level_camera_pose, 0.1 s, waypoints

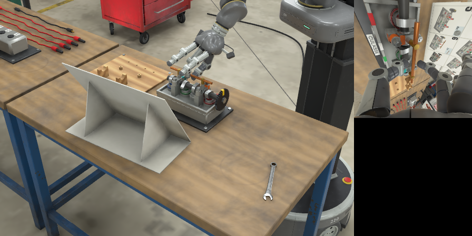R 47 847 1456, -52 82 -23, -52 -52 -67, 21, tips 0 -23 176, 30 120 161, 0 21 177, -30 121 160. Base. Camera 1803, -1 58 81, 100 1 0
R512712614448582477448448433021t500500500i500500500m500500500r500500500 B500500500

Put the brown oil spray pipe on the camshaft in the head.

R512712614449583478447449433022t500499500i500504497r500503498
